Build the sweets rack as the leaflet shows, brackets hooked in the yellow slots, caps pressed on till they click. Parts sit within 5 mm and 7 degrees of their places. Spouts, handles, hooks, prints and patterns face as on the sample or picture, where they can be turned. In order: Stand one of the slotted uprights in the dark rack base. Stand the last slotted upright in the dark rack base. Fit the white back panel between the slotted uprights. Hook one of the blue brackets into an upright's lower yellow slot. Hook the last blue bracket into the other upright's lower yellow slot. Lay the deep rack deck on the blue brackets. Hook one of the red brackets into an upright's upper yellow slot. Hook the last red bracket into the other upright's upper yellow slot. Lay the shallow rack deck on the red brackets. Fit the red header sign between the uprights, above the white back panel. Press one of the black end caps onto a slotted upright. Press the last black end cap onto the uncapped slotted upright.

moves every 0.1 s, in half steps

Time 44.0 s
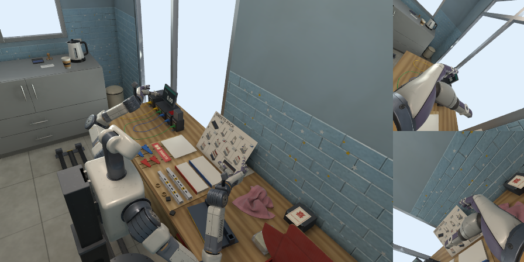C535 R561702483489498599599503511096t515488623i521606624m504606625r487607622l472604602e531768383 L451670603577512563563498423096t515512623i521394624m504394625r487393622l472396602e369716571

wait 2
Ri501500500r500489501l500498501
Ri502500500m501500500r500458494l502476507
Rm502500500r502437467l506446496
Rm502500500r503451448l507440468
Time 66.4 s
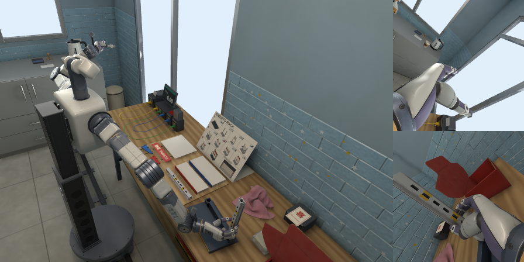C535 R564754436590499544544501410029t518524624i524568625m507567625r490543556l478542551e468689447 L362638705567512573574498432096t515512623i521394624m504394625r487393622l472396602e285684662

hold
R500476502500498500500
R500452502500496500500
R500434500
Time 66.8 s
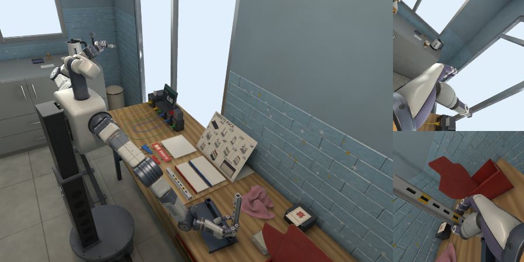C535 R564748436589499545545502411029t513524624i524568625m507569625r490543556l478542551e467686445 L362638705567513573574498432096t515512623i521394624m504394625r487393622l472396602e285684662

R498442502500498500500
R498464502
hold
R500498500
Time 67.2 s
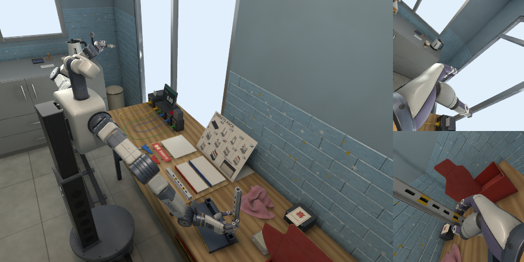C535 R564742437589499546546502411028t513524624i524568625m507569625r490543556l478542551e464679443 L362638705567512573574498432096t515512623i521394624m504394625r487393622l472396602e285683662

hold
Rt507540483m499479491
hold
hold
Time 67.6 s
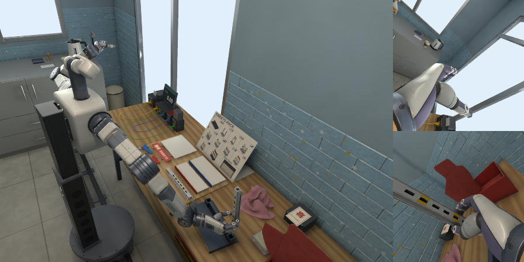C535 R564742437589499546546502411028t513524624i525567625m508569625r490543556l478542551e464679443 L362638705567512573574498432096t515512623i521394624m504394625r487393622l472396602e285683662

R500498500t508540483
hold
hold
hold
R498498500
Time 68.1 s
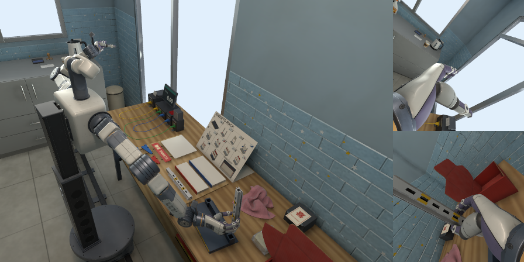C535 R564742437589499546546502411029t514524624i525568625m508569625r490543556l478542551e464679443 L362638705567512573574498432096t515512623i521394624m504394625r487393622l472396602e285684662

R498502498505500503500
R500508498508502507500
R500510498508502509500t508540483
R500510500
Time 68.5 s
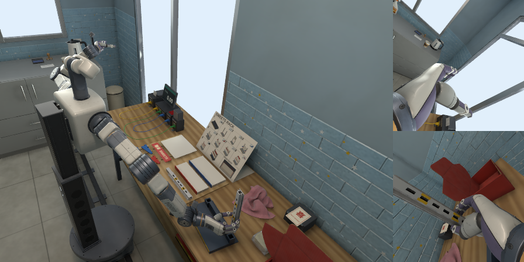C535 R564744436589501545545507411029t515524624i525568625m508569625r490543556l478542551e464679443 L362638705567512573574498432096t515512623i521394624m504394625r487393622l472396602e285684662

R500510500
R500512500
R500510500
R498512500
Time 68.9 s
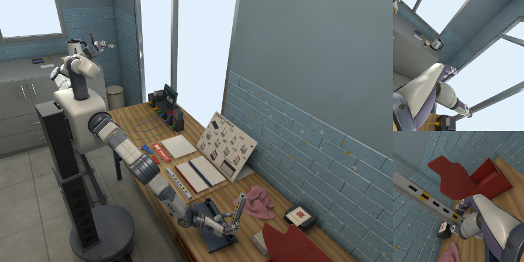C535 R564746436589501545545508411029t517524624i524568625m508568625r490543556l478542551e464680443 L362638705567513573574498432096t515512623i521394624m504394625r487393622l472396602e285684662

R498512500
R500510500
R500510500
R500510502
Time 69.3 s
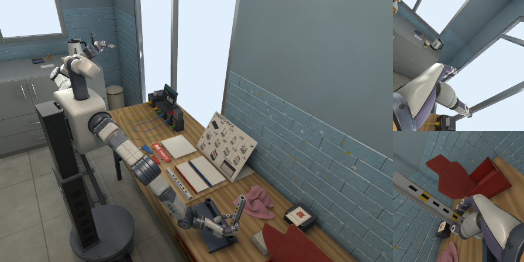C535 R564748436589501545545508411029t518524624i524568625m508568625r490543556l478542551e465682444 L362638705567512573574498432096t515512623i521394624m504394625r487393622l472396602e285684662

R500512502
R500510500
R498510500
R498510498
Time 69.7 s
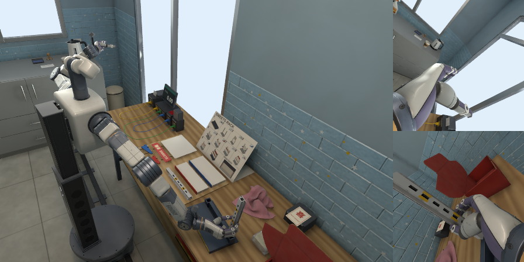C535 R564751436589501545545508411029t518524624i524568625m508568625r490543556l478542551e466684445 L362638705567513573574498432096t515512623i521394624m504394625r487393622l472396602e285684662

R498512500
R500512500
R500512500t503540482
R500510500
